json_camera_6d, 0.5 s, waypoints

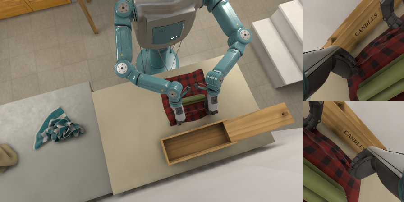R 156 94 967, 1 27 96, 27 93 -27, 8, tips 16 38 122, 21 60 124, 4 62 124. L 327 43 981, 0 27 96, -26 -93 27, 9, tips 16 -38 122, 21 -60 124, 4 -63 124. Base. Camera 1812, 0 -27 -96
{"right": {"position": [0.156, 0.094, 0.967], "rotation": [0.964, -0.258, 0.067, 0.266, 0.926, -0.266], "gripper": 0.008, "thumb": [0.016, 0.038, 0.122], "index": [0.021, 0.060, 0.124], "middle": [0.004, 0.062, 0.124]}, "left": {"position": [0.327, 0.043, 0.981], "rotation": [-0.965, 0.253, -0.070, -0.263, -0.928, 0.265], "gripper": 0.009, "thumb": [0.016, -0.038, 0.122], "index": [0.021, -0.060, 0.124], "middle": [0.004, -0.063, 0.124]}, "base": [0.000, 0.000, 0.000]}

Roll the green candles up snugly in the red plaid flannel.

{"right": {"position": [0.156, 0.092, 0.967], "rotation": [0.964, -0.258, 0.066, 0.266, 0.927, -0.266], "gripper": 0.001, "thumb": [0.016, 0.042, 0.122], "index": [0.021, 0.057, 0.124], "middle": [0.004, 0.059, 0.124]}, "left": {"position": [0.326, 0.040, 0.982], "rotation": [-0.965, 0.253, -0.069, -0.262, -0.928, 0.264], "gripper": 0.003, "thumb": [0.016, -0.040, 0.122], "index": [0.021, -0.057, 0.124], "middle": [0.004, -0.060, 0.124]}, "base": [0.000, 0.000, 0.000]}
